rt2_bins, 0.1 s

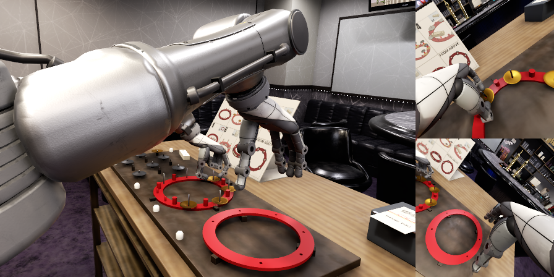R 602 -385 191, 0 0 -100, 98 17 0, 104, tips 9 -10 133, 25 112 135, 7 113 135, -11 113 131. L 709 -3 31, -1 -14 -99, -100 9 0, 18, tips 16 -27 123, 18 -74 124, 7 -48 68, -11 -46 60. Camera 283 -794 376, 44 87 -24, 89 -45 3

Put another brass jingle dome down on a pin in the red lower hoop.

0 128 128 128 128 128 128 0 128 128 128 128 128 128 128 128 128 128 128 128 128 128 128 128 128 128 215 127 132 129 127 124 129 128 129 131 128 129 131
